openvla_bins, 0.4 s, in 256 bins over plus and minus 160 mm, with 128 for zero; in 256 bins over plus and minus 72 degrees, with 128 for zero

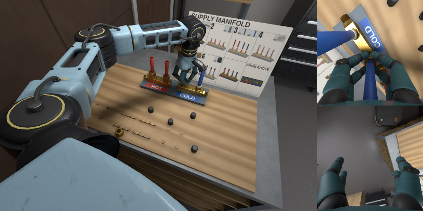R 504 131 155, 0 60 80, -72 -55 42, 112, tips 19 -66 131, 19 66 131, -19 66 131, -19 -66 131. L 111 -115 678, 0 61 79, -82 45 -35, 3, tips 19 9 130, 19 -10 130, -19 -9 130, -19 10 130. Base. Head 44 53. Camera 563, 0 -60 -80

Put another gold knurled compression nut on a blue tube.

128 128 128 128 128 128 255 128 128 128 128 128 128 128 128 128 128 128 128 128 128 128 128 127 127 34 128 140 131 128 113 133 128 112 133 128 144 133 128 128 128 128 128
